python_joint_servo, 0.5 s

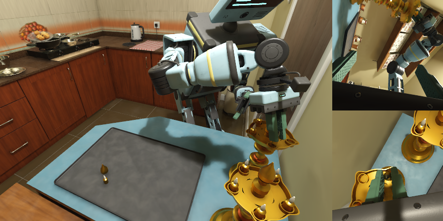R joints 120 38 -69 86 -112 92 48, 660 -243 272, 47 -2 -88, -7 -100 -1, 14. L joints 10 10 -32 130 -103 24 -154, 348 -37 122, 53 -82 21, 2 26 96, 110. Torso joints 380. Base. Camera 858 -633 578, -77 31 -56, 38 93 -1
right.servo_j([2.092, 0.657, -1.210, 1.498, -1.955, 1.614, 0.835])
right.gripper.move(0.014)
left.servo_j([0.168, 0.183, -0.555, 2.270, -1.791, 0.419, -2.681])
left.gripper.move(0.110)
torso.move(0.380)
base.move(0.000, 0.000, 0.000)

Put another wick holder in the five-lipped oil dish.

right.servo_j([2.072, 0.663, -1.215, 1.511, -1.966, 1.597, 0.843])
right.gripper.move(0.000)
